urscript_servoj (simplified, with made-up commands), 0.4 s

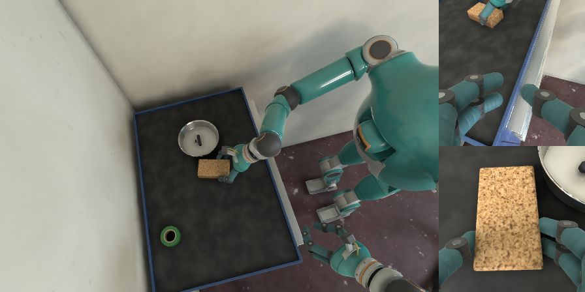R joints 86 18 -33 80 17 -106 150, 662 -44 23, 60 -17 -78, -27 -96 0, 57, tips 0 -41 145, 12 33 147, -12 33 146. L joints 48 81 4 111 -64 75 -124, 473 241 152, 33 -71 -62, -94 -31 -14, 17, tips 0 18 145, 12 -17 146, -12 -17 146. Torso joints 433. Camera 675 286 888, -2 -43 -90, -97 23 -8
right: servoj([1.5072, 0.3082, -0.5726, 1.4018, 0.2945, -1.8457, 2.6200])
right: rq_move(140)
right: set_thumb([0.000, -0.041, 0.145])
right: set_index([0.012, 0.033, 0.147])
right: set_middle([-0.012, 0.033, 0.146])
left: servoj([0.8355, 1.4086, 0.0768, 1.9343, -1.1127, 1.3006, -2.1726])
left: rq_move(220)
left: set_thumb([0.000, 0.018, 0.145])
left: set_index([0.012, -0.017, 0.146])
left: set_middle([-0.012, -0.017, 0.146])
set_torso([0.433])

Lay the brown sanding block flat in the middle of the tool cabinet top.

right: servoj([1.5090, 0.3501, -0.5340, 1.4201, 0.3897, -1.7450, 2.4390])
right: rq_move(171)
right: set_thumb([0.000, -0.024, 0.143])
right: set_index([0.012, 0.020, 0.144])
right: set_middle([-0.012, 0.019, 0.143])
left: servoj([0.8365, 1.4086, 0.0759, 1.9337, -1.1128, 1.3007, -2.1727])
left: rq_move(219)
left: set_index([0.012, -0.017, 0.147])
left: set_middle([-0.012, -0.017, 0.147])
